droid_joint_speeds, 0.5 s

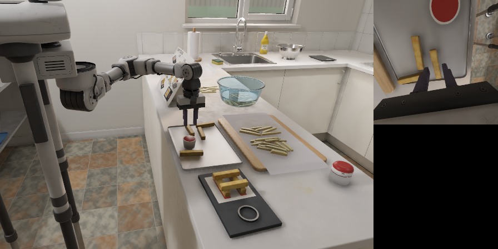R joints -53 92 81 120 84 96 29, 657 -48 51, 0 0 -100, -99 10 0, 32. Torso joints 631. Base. Camera 218 -952 542, 38 81 -45, 91 -41 3

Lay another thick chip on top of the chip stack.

[-0.01, -0.03, 0.06, 0.02, 0.07, -0.04, 0.02, 0.74, 0.000, 0.000, 0.000, 0.000]
